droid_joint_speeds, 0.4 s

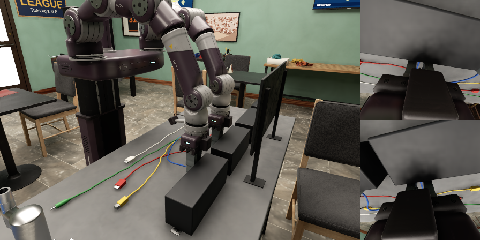R joints 2 63 23 67 0 28 -2, 502 -207 48, -3 0 -100, 0 -100 0, 20. L joints -24 71 18 56 1 36 24, 502 -17 47, -1 0 -100, 0 -100 0, 20. Torso joints 878. Base. Camera 758 -720 439, -47 80 -38, 86 52 1

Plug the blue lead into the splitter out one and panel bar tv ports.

[0.01, -0.13, 0.08, 0.16, 0.02, -0.11, -0.03, 0.64, -0.03, -0.16, 0.11, 0.18, 0.00, -0.14, 0.02, 0.64, 0.000, 0.002, 0.000, 0.003]
